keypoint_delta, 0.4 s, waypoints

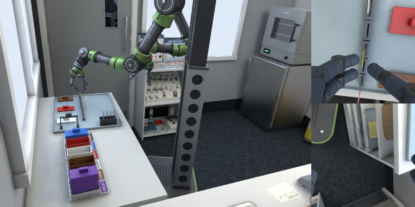R -65 618 1680, -35 92 -18, -87 -39 -29, 126, tips 0 -75 146, 12 74 147, -12 74 147. L -443 637 1497, 7 100 2, -94 7 -33, 11, tips 0 15 145, 12 -14 146, -12 -14 147. Base. Camera 746, 3 43 90, 100 -7 0

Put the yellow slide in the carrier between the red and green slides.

R500500499500500501501499501i500500500m500500500 L503518499493500502501500504t500500500i500500500m500500500 B500500500
